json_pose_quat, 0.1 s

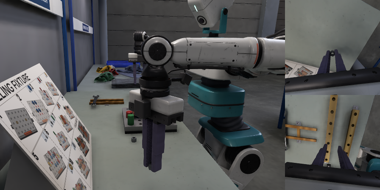R 352 -304 128, 0 0 -100, -100 7 0, 39. L 462 501 91, 0 1 -100, -48 88 0, 16. Base. Camera 575 950 372, -18 -95 -25, -98 19 2
{"right": {"position": [0.352, -0.304, 0.128], "rotation": [0.000, 0.683, -0.731, 0.002], "gripper": 0.039}, "left": {"position": [0.462, 0.501, 0.091], "rotation": [0.003, -0.248, 0.969, 0.003], "gripper": 0.016}, "base": [0.000, 0.000, 0.000]}

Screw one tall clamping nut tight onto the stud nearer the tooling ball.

{"right": {"rotation": [0.001, 0.683, -0.730, 0.001]}, "left": {"position": [0.450, 0.444, 0.108], "rotation": [0.000, -0.307, 0.952, -0.001], "gripper": 0.000}}
